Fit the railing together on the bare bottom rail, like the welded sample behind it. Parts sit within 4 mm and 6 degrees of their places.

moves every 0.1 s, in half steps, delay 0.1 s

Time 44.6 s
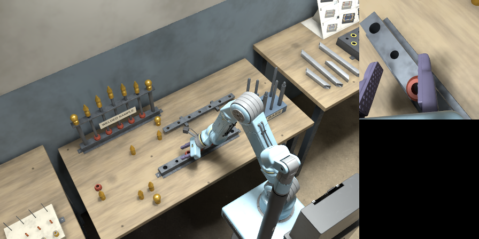C552 R476873496418558499498500600047e545769473

R404502470500484500500
R404502470500482500500
R404502470500482500500
R404502468500482500500
R406500470500482502500
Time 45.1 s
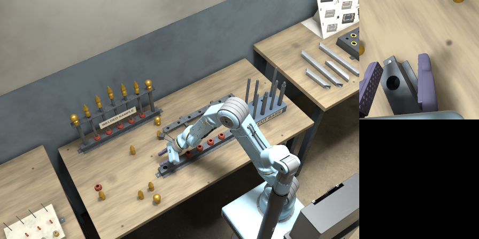C552 R449874488420558486483500598047e532776473

R404500468500480502500
R404500470500480500500
R404500470500480500500
R406500472500480500500
R404502470500480500500
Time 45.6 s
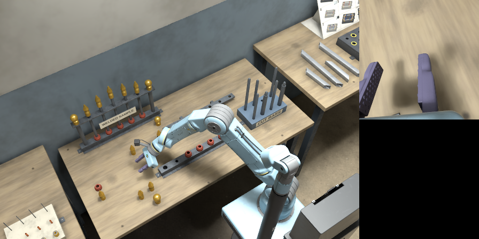C552 R423874479424558471464500593047e519787474

R406502470500482500500
R406502470500484500500
R404502470500484502500
R410504474500486502500
R420504478500490500500
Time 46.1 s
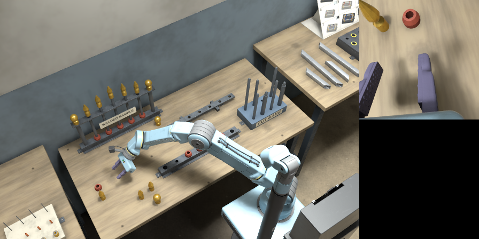C552 R396875470430558458449500586047e502805469

R432502480500492500500
R448500484
R468498492500498502500
R486498496
hold
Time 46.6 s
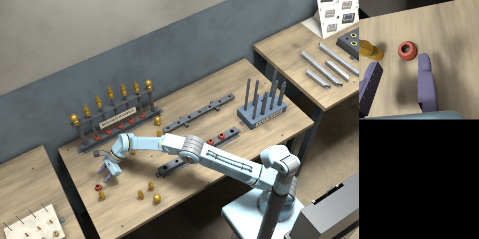C552 R382875466432558454444501583047e492825464

hold
hold
R488516490
R476530478
R472542472
R476540474
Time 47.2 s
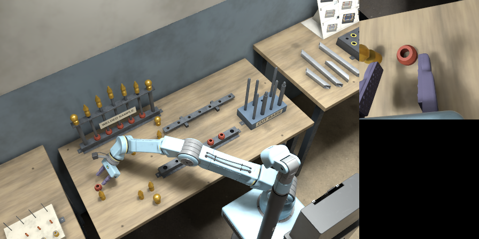C552 R380879464432558454444500583047e490830463

R482538482
R490532488
R496522494
R498516494
hold
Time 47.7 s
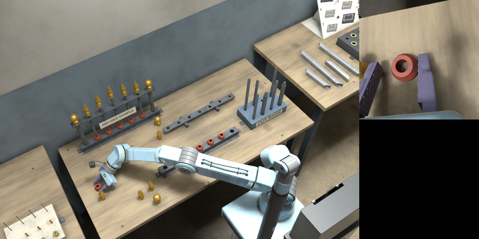C552 R376888459432558454444500583047e487841460

R500502500
hold
R500500500500500500460
R500500500500500500460
R500500500500500500460
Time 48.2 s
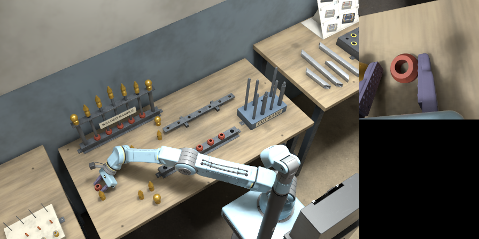C552 R375889459432558454444500583044e487842460

R500500500500500500460
hold
hold
R502494502
R508484504500498500500
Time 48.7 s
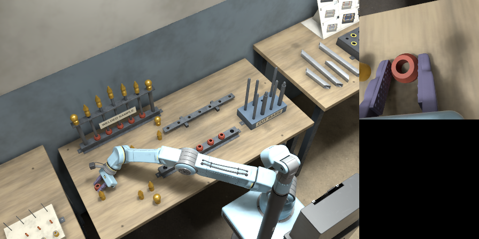C552 R376889459432558454444500583033e487842460

R526478512500496500500
R548482520500492500500
R570482526498488500500
R586484532498484500500
R594486534500482500500
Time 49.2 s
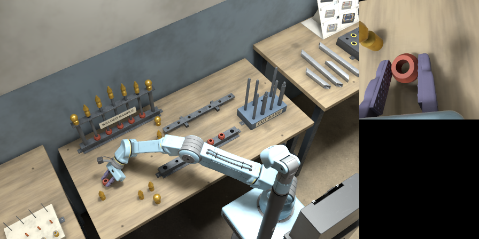C552 R388884464435557450439500579033e492826465

R596486536500478498500
R596486534500476498500
R594486536500476500500
R596486534500474500500
R596486536498474498500
